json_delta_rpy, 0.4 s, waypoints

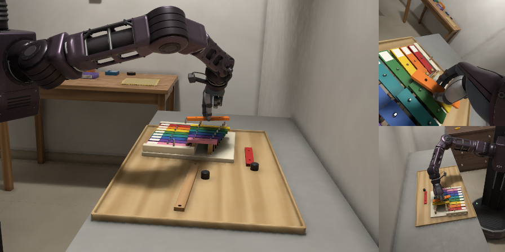R 508 -363 95, -2 0 -100, 79 62 -1, 17, tips 12 23 105, 21 53 106, 5 54 106, -8 34 48, -18 34 43. Base. Camera -532 -981 401, 80 53 -27, 56 -83 4

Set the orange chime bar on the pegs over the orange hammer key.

{"arm": {"position": {"x": 39.2, "y": 5.4, "z": -8.8}, "rotation": {"roll": -0.2, "pitch": -1.0, "yaw": -11.1}, "grip": 0.03, "thumb": {"thumb_x": 1.5, "thumb_y": 12.9, "thumb_z": -3.2}, "index": {"index_x": -1.3, "index_y": -6.9, "index_z": -2.4}, "middle": {"middle_x": -0.6, "middle_y": -5.6, "middle_z": -2.0}, "ring": {"ring_x": -0.1, "ring_y": -0.3, "ring_z": 0.5}, "little": {"little_x": 0.3, "little_y": 0.0, "little_z": 0.0}}, "base": {"forward": -0.1, "left": 0.0, "turn_left": 0.0}}
